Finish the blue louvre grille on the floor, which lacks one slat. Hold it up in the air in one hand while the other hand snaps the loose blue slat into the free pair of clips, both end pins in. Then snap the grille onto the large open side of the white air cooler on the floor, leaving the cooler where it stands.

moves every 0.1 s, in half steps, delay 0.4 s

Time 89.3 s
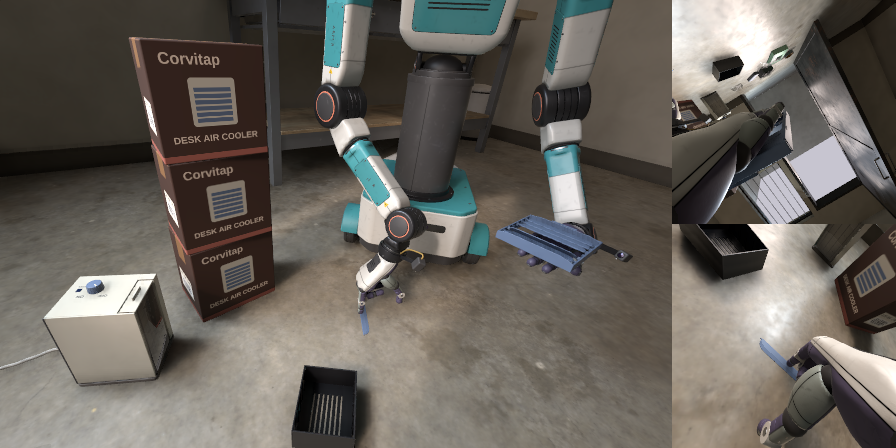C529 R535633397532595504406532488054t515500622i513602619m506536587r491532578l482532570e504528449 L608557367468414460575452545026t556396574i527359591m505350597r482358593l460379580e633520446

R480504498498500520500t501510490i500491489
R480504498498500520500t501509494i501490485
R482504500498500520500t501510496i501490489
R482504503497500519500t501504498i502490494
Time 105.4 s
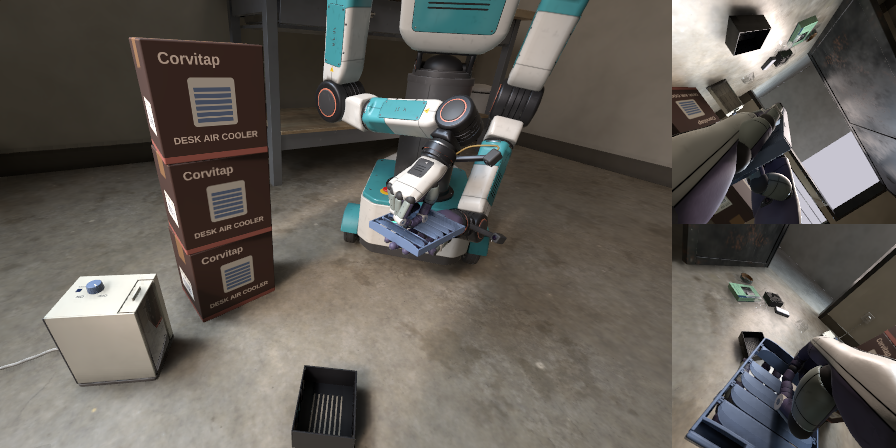C529 R541573383501600499419500441000t517542600i520552600m507533573r492529566l483531558e506527461 L551559380466415460574449545027t554395574i527359591m504349595r483355588l460379580e611522453

Lr498517517
Lt501500501r498518518
Lr498517517
Lr498518517
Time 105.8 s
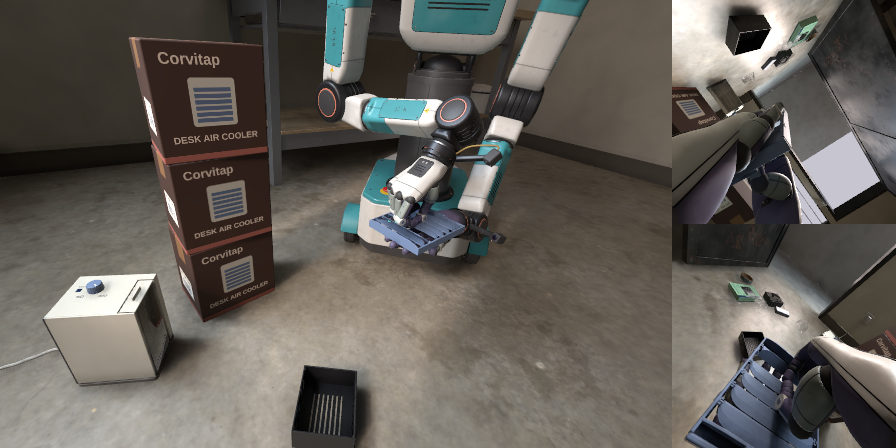C529 R541573383501600499419500441000t516542599i520552600m507533573r492529566l483531558e506527460 L551559380466415460574449545026t555396574i527359591m504350596r482356589l460380581e611522453

Lm499505506
Lt500500501m500505505
Lt500500501m500504505r498518517
Lm500504504
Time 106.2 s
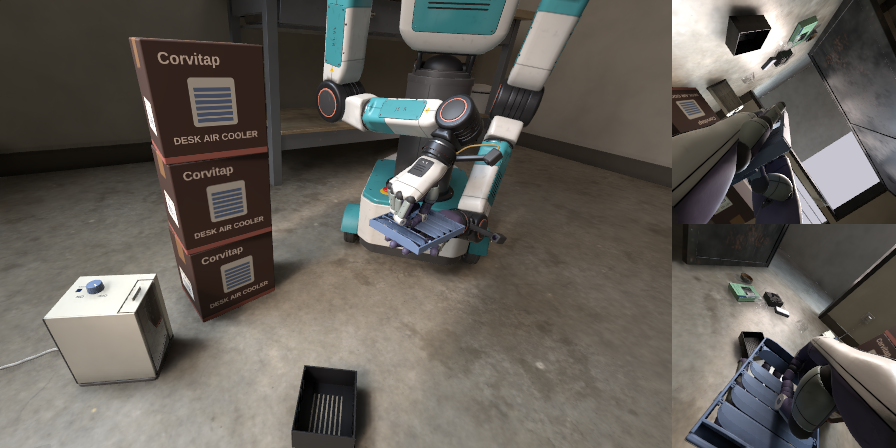C529 R541573383501600499419500441000t516542599i520552600m507533573r492529566l483531558e506527460 L551559380466415460573449545027t557397574i527359591m504351598r482357591l460380581e611522453

Lt501500500
Lt500500499m500504504
Lt499499499
Lt500499499m500503503
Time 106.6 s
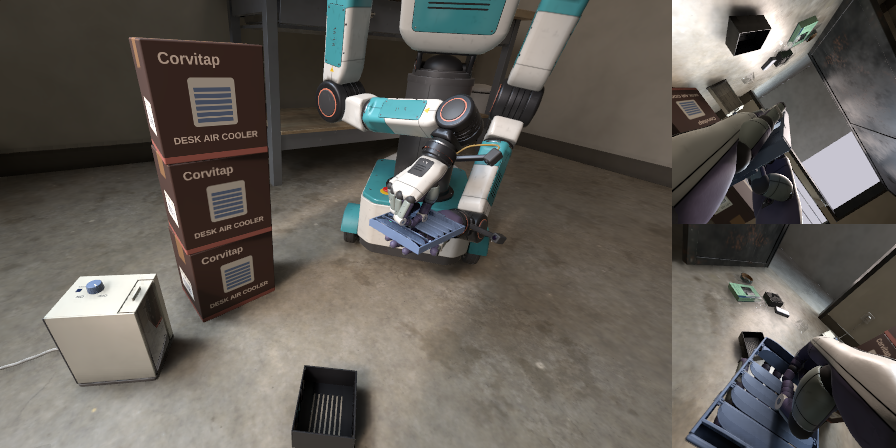C529 R541573383501600499419500441000t516542599i520552600m507533573r492529566l483531558e506527460 L551559380466415460573449545027t557397575i527359591m504351598r482358592l460380581e611522452

Lt498499500r498519517
Lt499500500
hold
Lt498499500m500503504r498520517
Lm500502503
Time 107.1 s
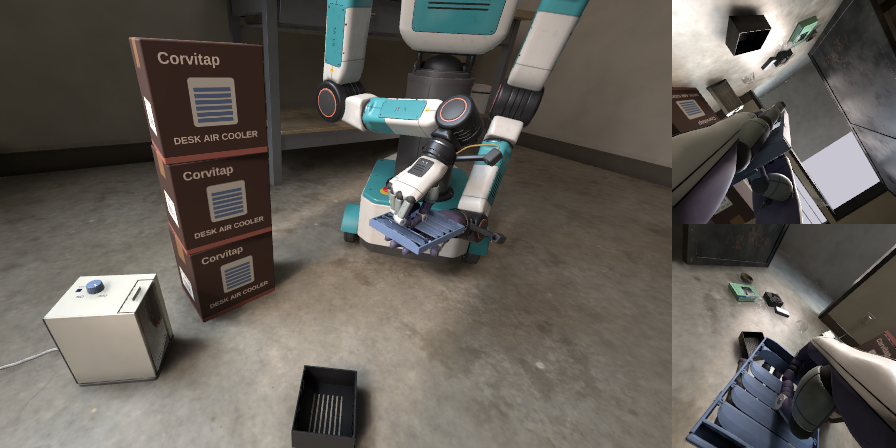C529 R541573383501600499419500441000t516543599i520552600m507533573r492529566l483531558e506527460 L551559380466415460573449545027t557396574i527359591m504351598r482357591l460380581e611522453

hold
hold
Lt500501500m500503503r499520517
hold
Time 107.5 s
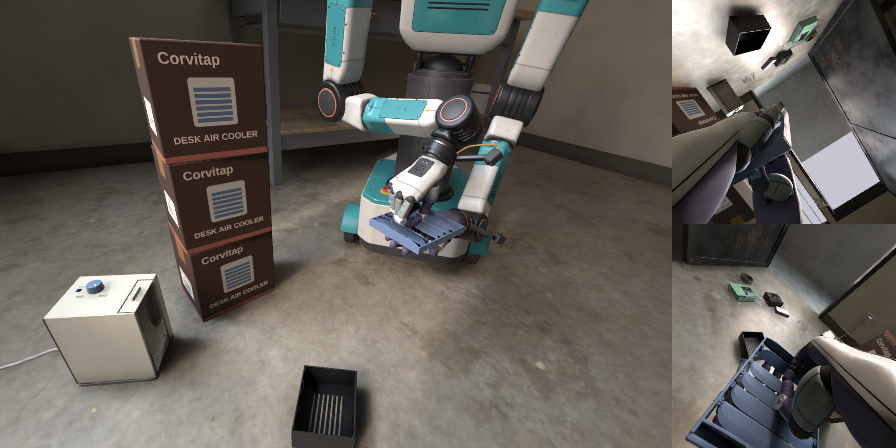C529 R542573383501600499419500441000t516543598i520552600m507533573r492529566l483531558e506527460 L551559380466415460573449545026t556396574i527359591m504351598r482358592l460380581e611522453

Lr499521518
Lm499501501
Lt503501501
Lt504501501m499500500r498521518
Lt503501501
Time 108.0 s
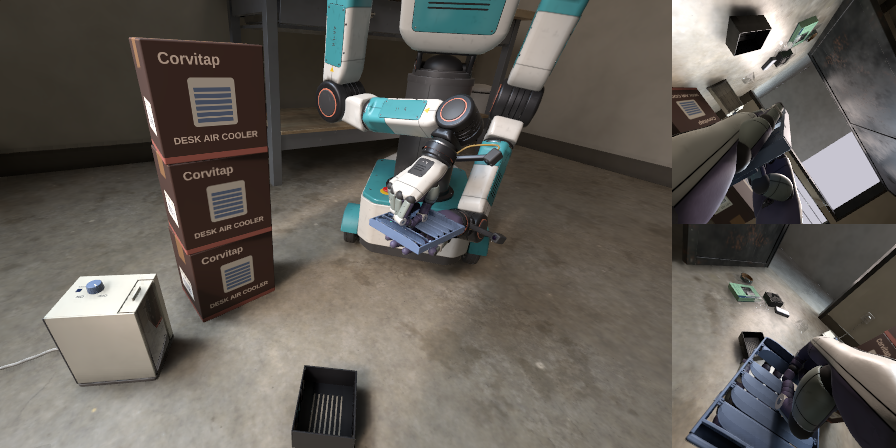C529 R542573383501600499419500441000t516543598i520553600m507533573r492529566l483531558e506527460 L551559380466415460573449545026t554396574i527359591m505352599r483359593l460380581e611522453

Lt498499500r498521518
Lt498499500m499500500
hold
Lm500500499
hold
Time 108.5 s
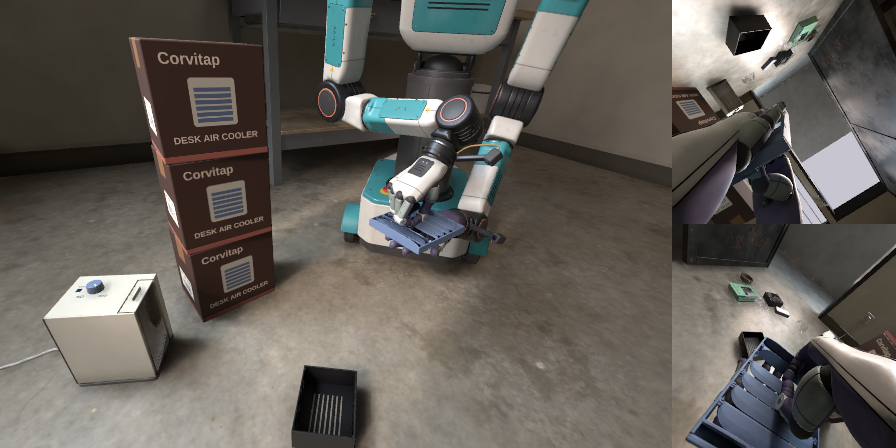C529 R541573383501600499419500441000t516543598i520553600m507533573r492529566l483531558e506527460 L551559380466415460574449545027t558397575i527359591m504351598r483358592l460380581e611522453

R499520507502500501500 Lm500501501r498519516
R499520507502502501500 Lt499500500m500500501
R499520507502504501500 Lm500499500r498518515
R499520507502504501500 Lt499499500m500502502r498517515
R498520506503504503500
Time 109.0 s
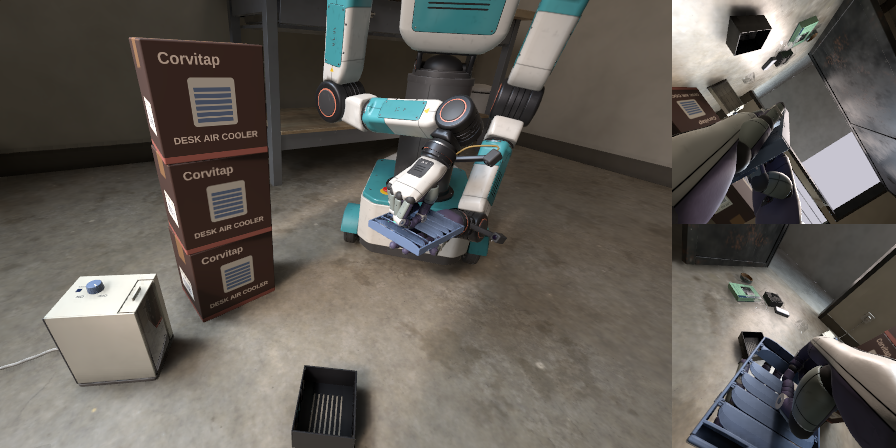C529 R541573383501600499419500441000t516543598i520553601m507533573r492529566l483531558e506527460 L551559380466415460574449545027t556396575i527359591m504350596r483361595l460380581e611522453

Lm500502503r497516514
R498520506502502501500 Lt501500500r498517515
R498520506502504501500 Lr498518515
R498520506502504501500 Lm499503504r497517515l501501501
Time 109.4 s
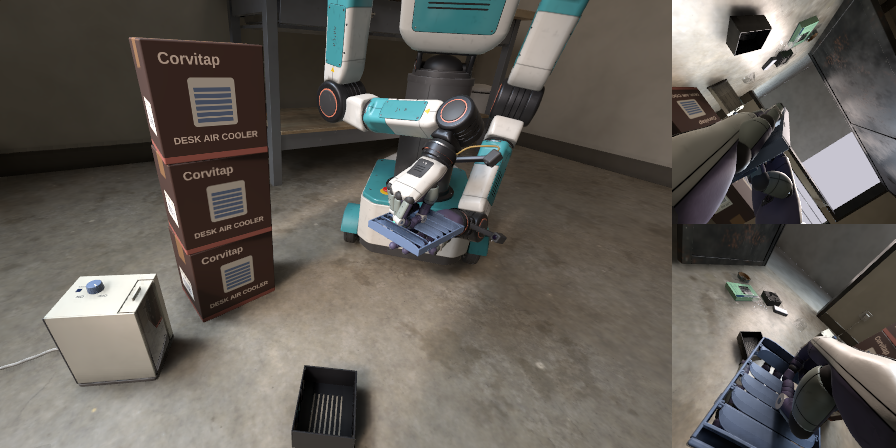C529 R541573383501600498418500443000t516543598i520553601m507533573r492529566l483531558e507527460 L551559380466415460574449545027t555396575i527359591m505349595r483360595l460380581e611522453

R498520506502504501500 Lt501500500m499504504
Lm499504504l501501501
Lm499503503r497516514l500501502
Lt501501500r497515513
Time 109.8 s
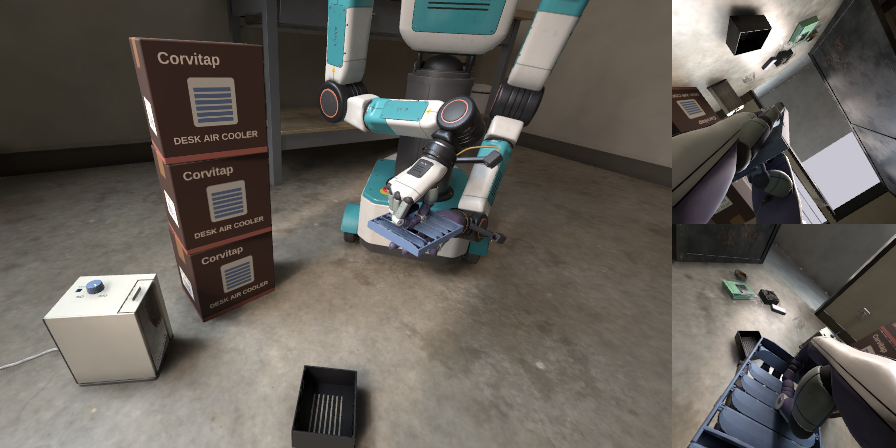C529 R541573382500600499416500446000t516543598i520553601m507533573r492529566l483531558e508527460 L551559380466415460574449545027t556396574i527359591m505349595r483360595l460380581e611522453

Lt500500499m499503504r497515512
Lr497514512l500500499
Lt499500500l500499499
Lt501501500m499504505
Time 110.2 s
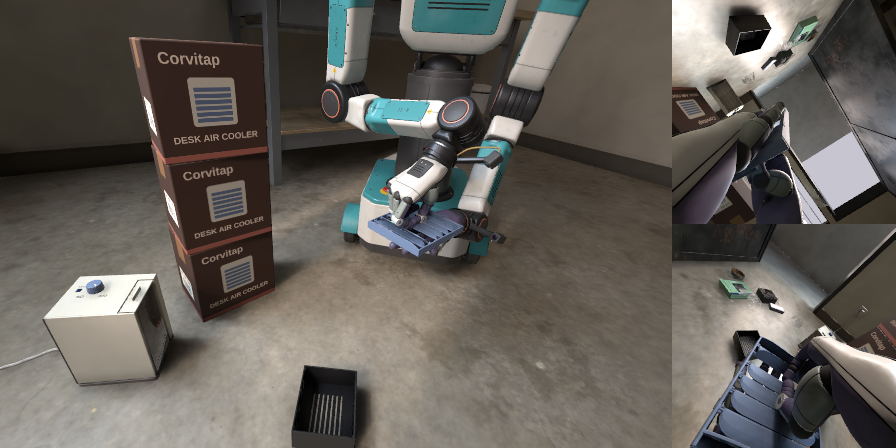C529 R541573382501600498415500447000t516543598i520553601m507533573r492529566l483531558e508527460 L551559380466415460574449545027t556396574i527359591m505349596r483360595l461380581e611522453

Lt502501501m499505505r497514512l500501501
Lt503501501l500501501
Lt503501501m499505506r497513512
Lt499500500m499505506r497514513
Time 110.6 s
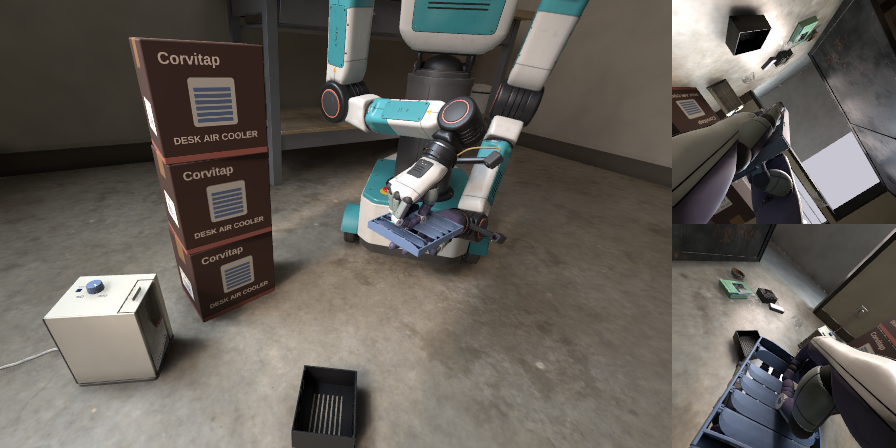C529 R541573382501600498415500447000t516543598i520553601m507533573r492529566l483531558e508527460 L551559380466415460574449545027t555396574i527359591m505349595r483360594l461379580e611522453

hold
Lm499506507r497513512
Lt499499500
Lt499500500m499506507l500501501
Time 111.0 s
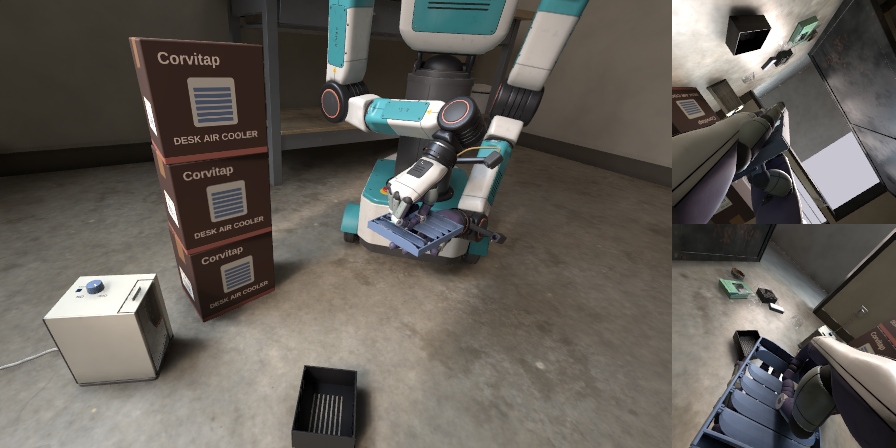C529 R541573382501600498415500447000t516543598i520553601m507533573r492529566l483531558e508527460 L551559380466415460574449545028t558397574i527359591m504349595r482359594l460379581e611522453

Lt499499500m499507508r497512512
Lr497512511
Ll500501502
Lt500501500m500508509
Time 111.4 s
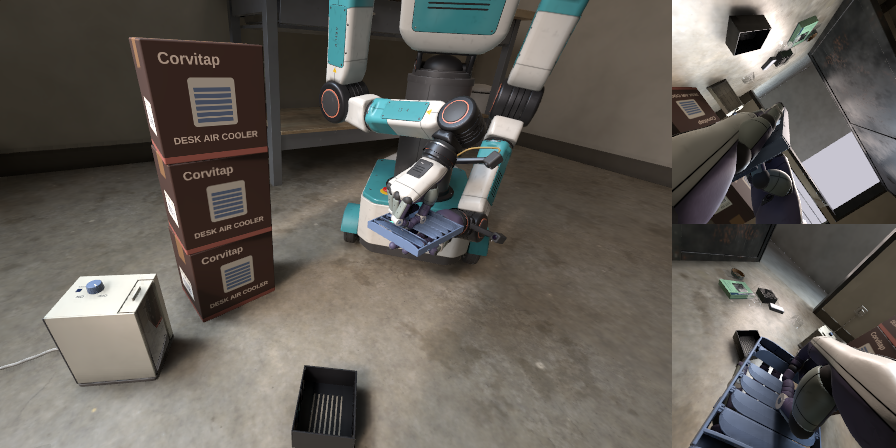C529 R541573382501600498415500447000t516543598i520553601m507533573r492529566l483531558e508527460 L551559380466415460574449545027t555396574i527359591m504349595r482360594l460379581e611522453

Lt501501501r498511511
Ll500502502
Lt500500501r498510510l500501501
Lt500501500m500508509l500502502
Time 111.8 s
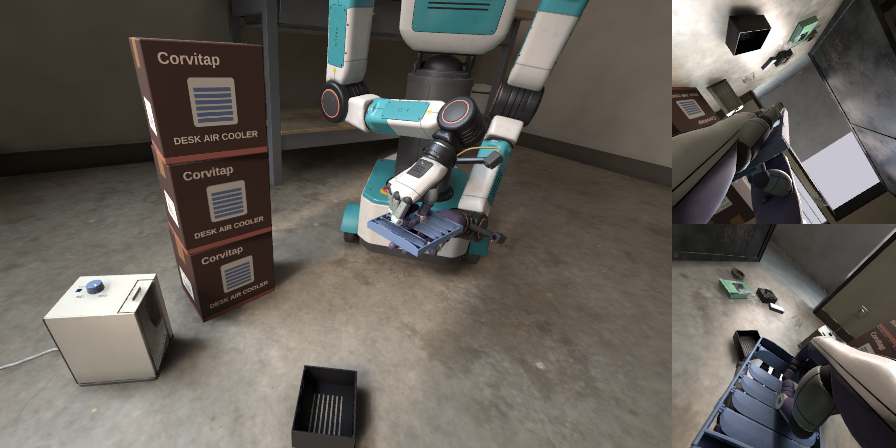C529 R541573382501600498415500447000t516543598i520553601m507533573r492529566l483531558e508527460 L551559380466415460574449545027t555396574i527359591m504349595r482360594l460379581e611522453

Lt499500500r499510510l500501501
Lt500500499m500509510
Lr499510509
Lt498499500
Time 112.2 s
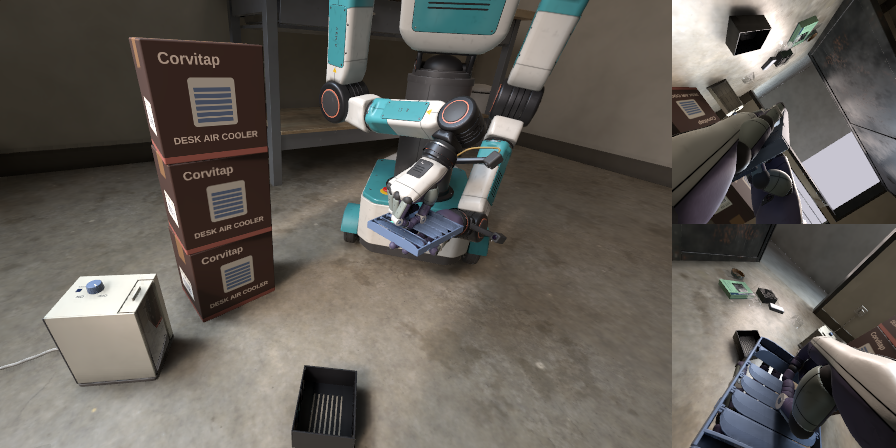C529 R541573382501600498415500447000t516543598i520553601m507533573r492529566l483531558e508527460 L551559380466415460574449545028t556397575i527359591m504349596r482360594l460380581e611522453

Lt498499500
Lt498499500r499509508
Lt501500500m499510510r499509509
Lt500500499r499510509
Lt500501500m499510511r499510510
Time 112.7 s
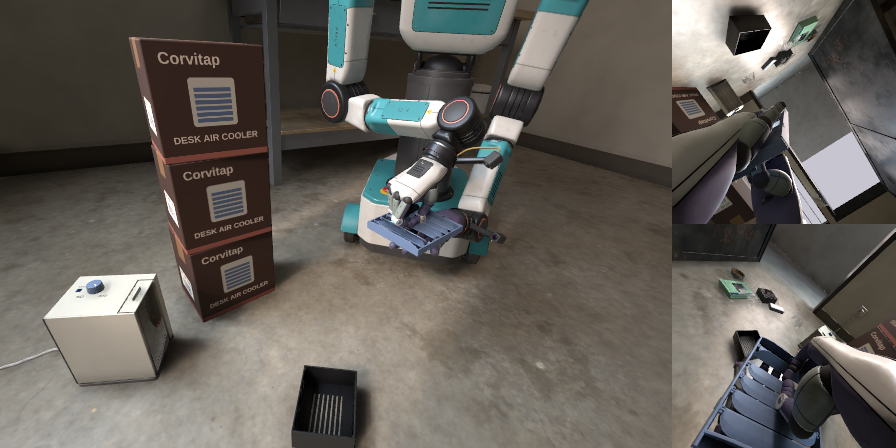C529 R541573382501600498415500447000t516543598i520553601m507533573r492529566l483531558e508527460 L551559380466415460574449545028t557397574i527359591m505349596r482360594l460380581e611522453

Lt499500500
Lt499500500
Lt501500500r498509509
Lm498509510r498508508l499501502
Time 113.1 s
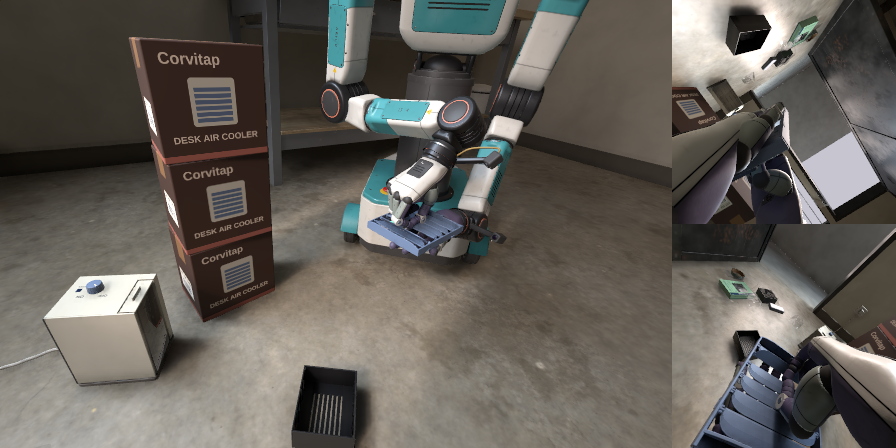C529 R541573382501600498415500447000t516543598i520554602m507533573r492529566l483531558e508527460 L551559380466415460574449545027t556396574i527359591m505350596r482360594l460380581e611522453

Lm498510510
Lt500500501r498507507
Ll499501501
Lt501500500r499506507
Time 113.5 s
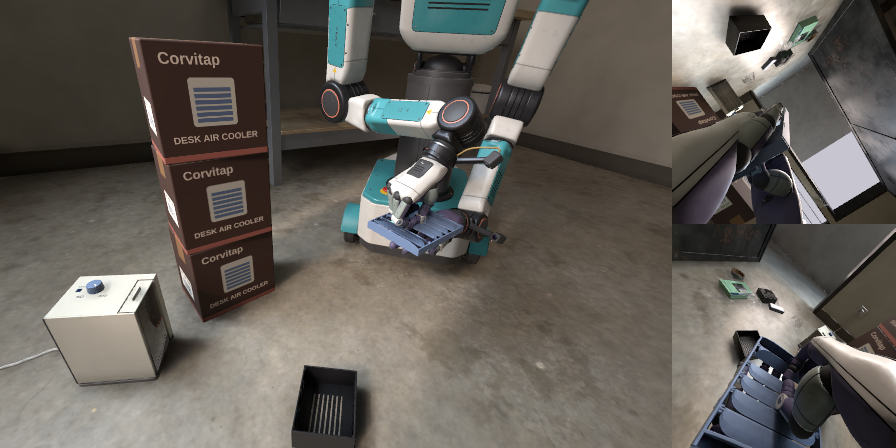C529 R541573382501600498415500447000t516543598i520554602m507533573r492529566l483531558e508527460 L551559380466415460574449545027t554396574i527359591m505350596r482360594l461380581e611522453

R500518506
R500514506502502501500 Lt502501500m499511511r499506506
R500512506 Lt502501500l500501500
R499512504503502503500 Lt501501500m499511511
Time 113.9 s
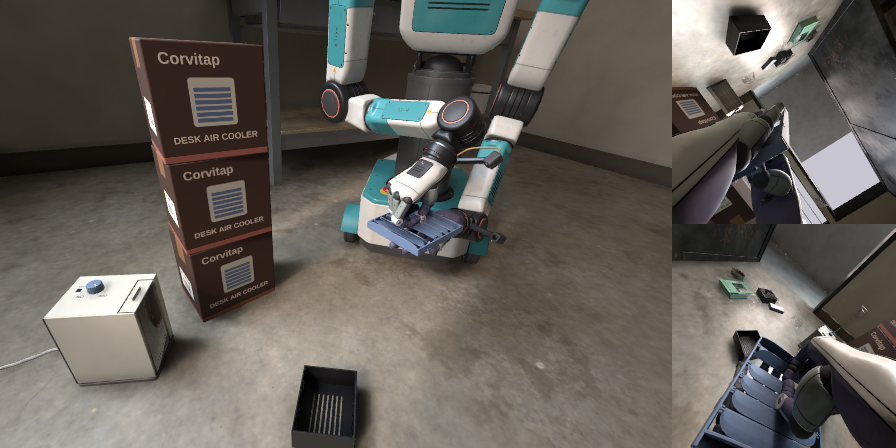C529 R541573382501600498415500447000t516543597i520554602m507533573r492529566l483531558e508527460 L551559380466415460574449545027t555396575i527359591m504350596r482360594l460380581e611522453

R499512504503504503500 Lt499500500m499511511r499505505
R499512504502504501500 Lm499511511r499504504
R500512506502504501500
R500510506 Lt502500500r499503503
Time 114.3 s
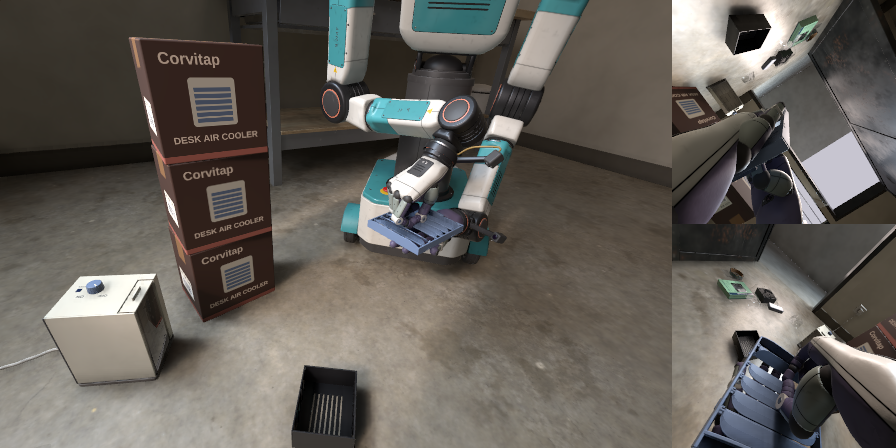C529 R541573382501600498414500448000t516543598i520554602m507533573r492529566l483531558e509527460 L551559380466415460574449545027t557397574i527359591m504350597r482360595l460380581e611522453

R499512504502502501500 Lm499511511l500500499
R499512504 Lt500499500r500503503
Lr500502503
hold
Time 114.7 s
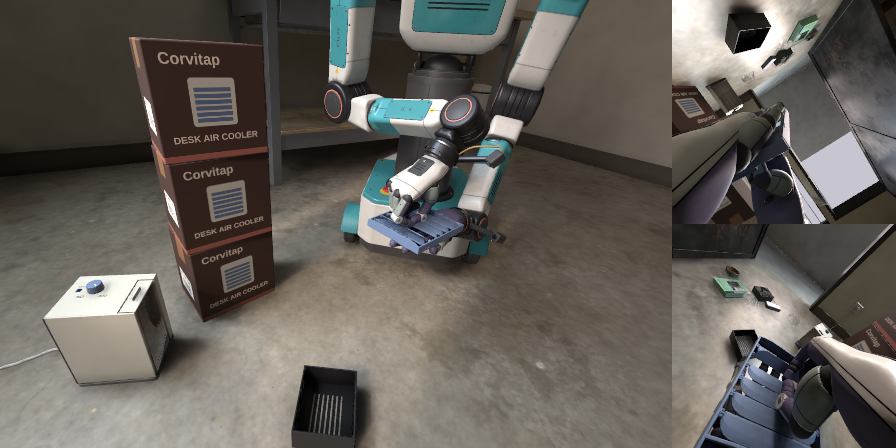C529 R541572383500600499413500451000t516543598i520554602m507533573r492529566l483531558e510527460 L551558380466415460574450545027t556397574i527359591m505351597r482361595l460380581e611522453

Lt498500500m498511511r500501502
Lt500500501r500503503
R499512504 Lt499500500r500501501
R497512503
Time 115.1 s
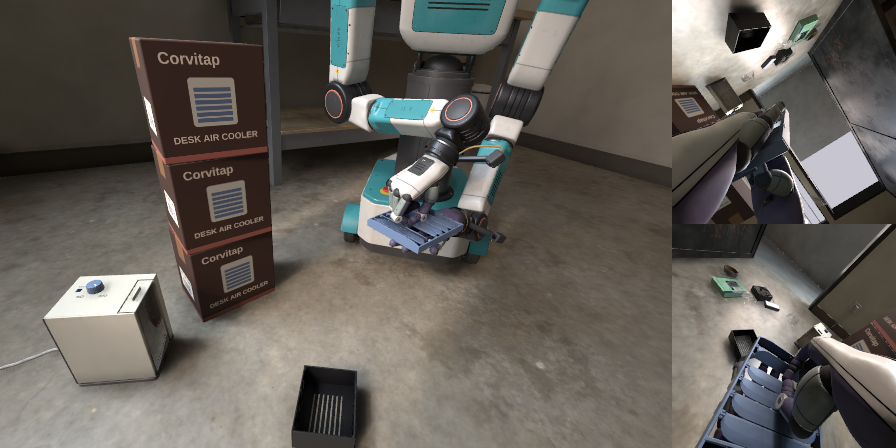C529 R540572383500600499412499452000t516543598i520554602m507533573r492529566l483531558e511527460 L550558380467415460574450545027t557396574i527359591m505351597r482360595l460379581e611522453

hold
R497512503 Lt499499500m498511511r500501501
R496512502 Lt500500501
Lr500501500
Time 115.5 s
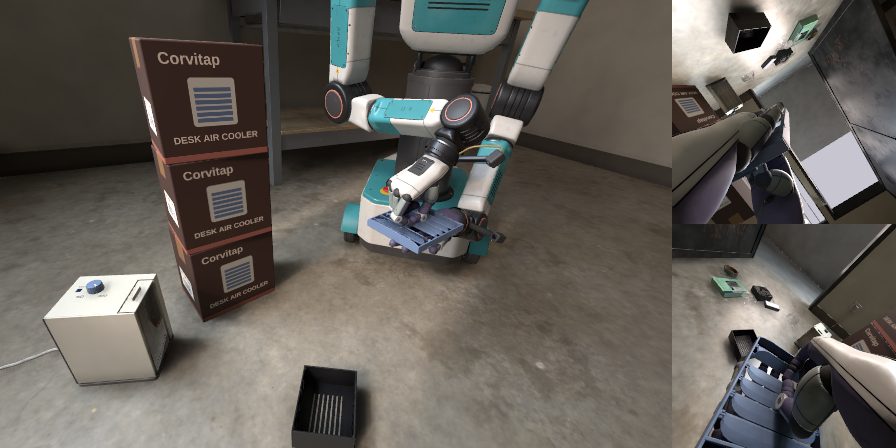C529 R540572382500600499412500452000t516543598i520554602m507533573r492529566l483531558e510527460 L550558380467415460574450545026t555396574i527359591m505350597r482360595l460379580e611522453

R496510502 Lm498511512
R496510502 Lt501501500r500500499
R496512499 Lr500501501l501500500
Lt501500499m498510511
Lt500499499r500499500
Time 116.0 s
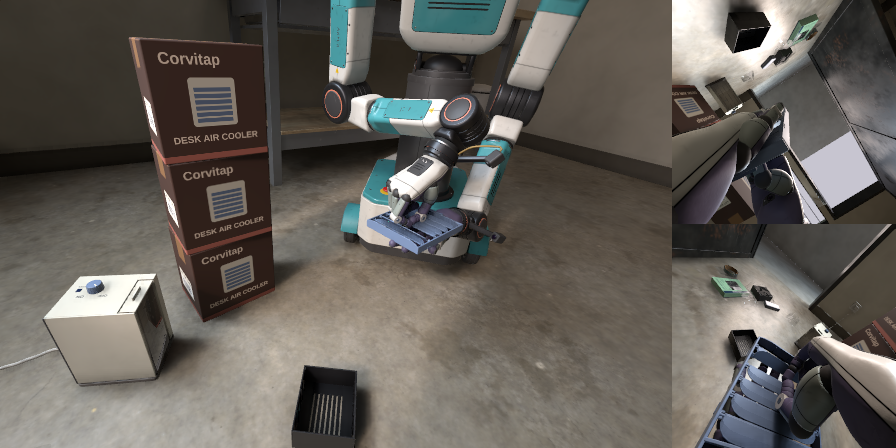C529 R540572382500600499413500452000t516543598i520554602m507533573r492529566l483531558e510527460 L550558380467415460574450545027t555396575i527359591m505350597r482360594l460379580e611522453

Lt501500500r501500500
Lt499500500r500499500
Lt499500500r500498498l500501501
hold
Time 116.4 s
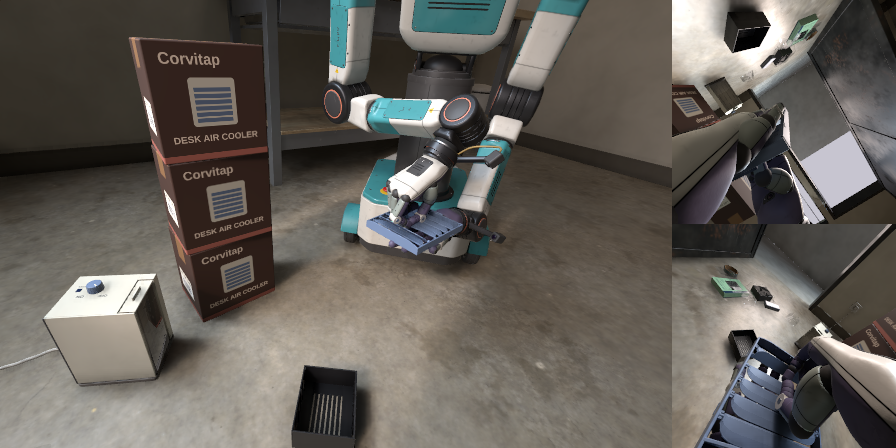C529 R540572382500600499413500452000t516543599i520553602m507533573r492529566l483531558e510527460 L550558380467414460574450545028t556397575i527359591m505349595r482361594l461379580e611522453

R496510502502502501500 Ll499501501
Lt499499500l500503502
R496512502502504501500 Ll500503503
Lt499500500m498512512
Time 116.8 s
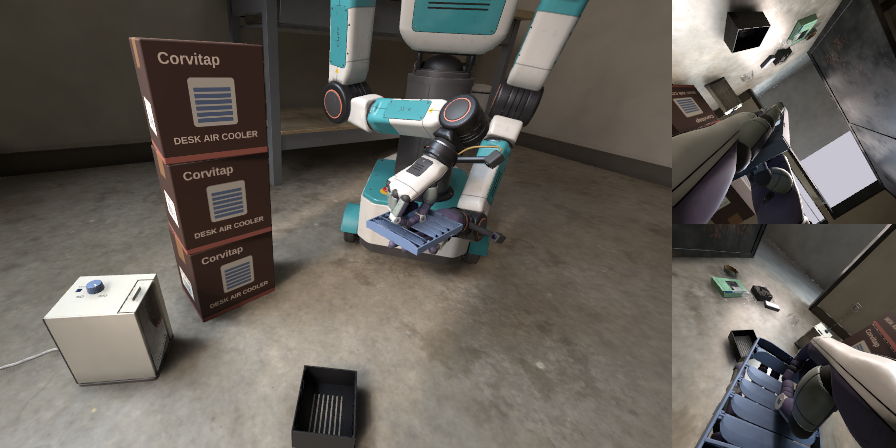C529 R540572382500600499413500452000t516543599i520553602m507533573r492529566l483531558e510527460 L550558380467414460574450545027t555396574i527359591m505348595r482359593l461378579e610522453

R497510503502502501500 Lt500501500l499500500
R497508503502502501500 Lm498512512l499501500
Lt500500501m498514514l499501501
Lt503501500r500502502l500501501
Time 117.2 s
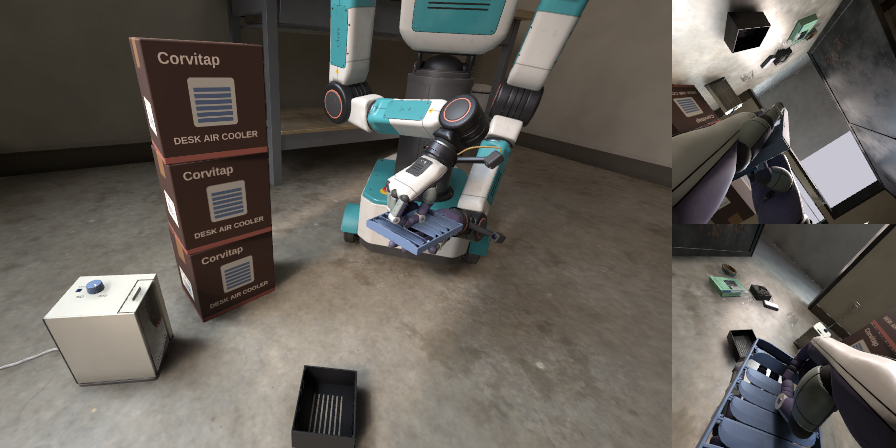C529 R539572382500600499412500453000t516543599i520553602m507533573r492529566l483531558e511527460 L550558380467415460574450545027t555396574i527359591m504348595r482358592l460379580e611522453

Lm498514514l500503504
Lt501500500m498515514r500500499l501503505
Lt499500500m498515514r500499499
Lt499500500m498515514l500502503
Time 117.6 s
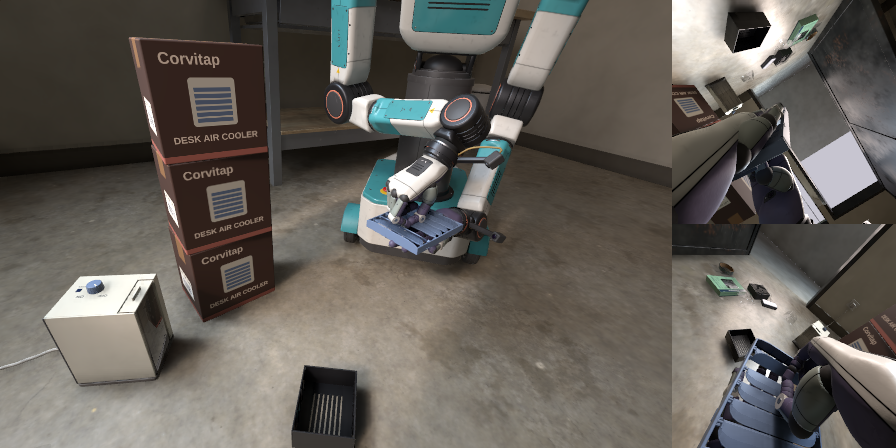C529 R539572382500600499411500454000t516543599i520553602m507533573r492529566l483531558e511527459 L550558380467415460574450545027t555396575i527359591m504349595r482358592l460379579e611521453

Rt502500503i501497498 Lt499500500m498515514
Lt499499500m498515515
hold
Lm497514514
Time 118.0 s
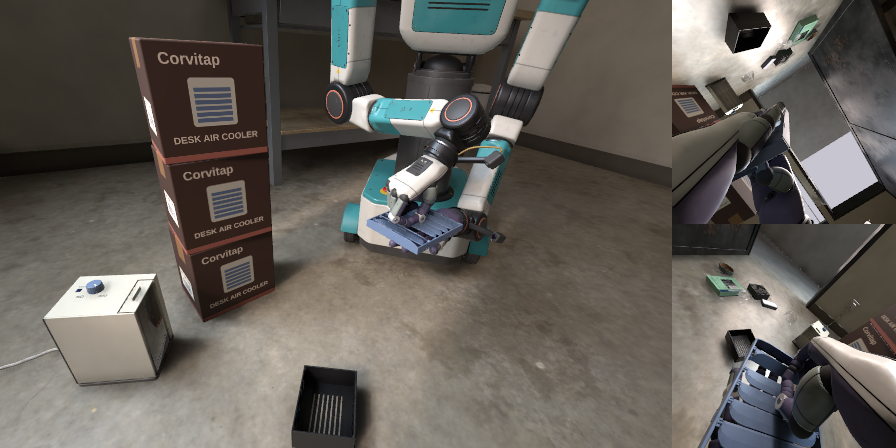C529 R539572382500600499411499454000t516543599i520553602m507533573r492529566l483531558e511527459 L550558380467415460574450545027t557397574i527359591m504351597r482359593l461380582e611522453

Rt501501502i501496498m500500501r500500499l501500502 Lt499500500m497513513
R499508502t502509496i502489491m500500502r500500501l501500503 Lt501501500
R500504503t503514492i503485487 Lt501501500m497513512l500501501
R500502503t503513493i503487488m500500499r499500498l500501500
